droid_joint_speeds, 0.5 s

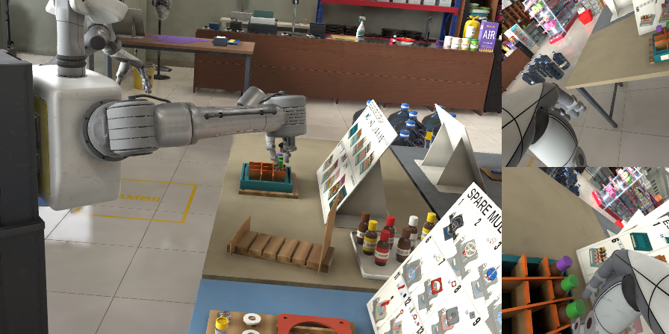R joints 88 27 -88 88 48 -76 80, 748 31 96, 9 -19 -98, 99 11 7, 17, tips 15 27 134, 16 74 136, 7 47 79, -11 43 71. L joints 2 74 35 133 79 -98 33, 454 500 246, 0 0 -100, -100 0 0, 104, tips 9 10 133, 25 -112 135, 7 -113 135, -11 -113 131. Torso joints 628. Base. Camera -430 -1271 655, 60 74 -32, 79 -61 7

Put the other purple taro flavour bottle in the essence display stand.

[0.09, 0.38, 0.11, 0.40, 0.15, -0.12, -0.02, 0.84, 0.000, 0.000, 0.000, 0.000, 0.000, 0.000, 0.000, 0.002, 0.003, 0.000, 0.000, 0.000, 0.00, 0.00, 0.00, 0.00, 0.00, 0.00, 0.00, 0.00, 0.000, 0.000, 0.000, 0.000, 0.000, 0.000, 0.000, 0.000, 0.000, 0.000, 0.000, 0.000, 0.000, 0.000, 0.000, 0.000]
